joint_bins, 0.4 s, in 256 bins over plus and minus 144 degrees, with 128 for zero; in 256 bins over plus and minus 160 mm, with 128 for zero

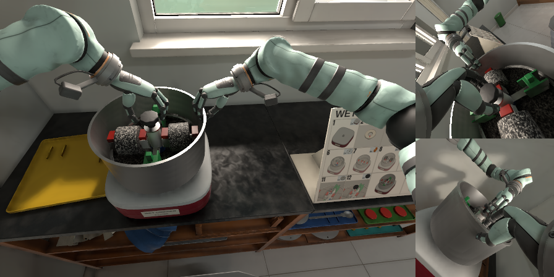R joints 82 53 -60 90 150 -65 -38, 504 -29 253, -4 37 -93, -10 92 37, 0, tips 12 31 104, 18 44 104, 3 44 105. L joints 89 63 -61 101 134 -78 -1, 490 104 270, -3 2 -100, -19 98 2, 48, tips 13 -9 105, 18 -71 106, 3 -70 105. Torso joints 222. Base. Camera 157 -7 563, 66 -7 -75, -8 -100 1

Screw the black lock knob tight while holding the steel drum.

128 128 128 128 128 128 128 1 128 128 128 128 128 128 128 128 128 140 131 115 142 99 128 194 159 128 128 128 128 129 128 128 128 128 128 128 128 128
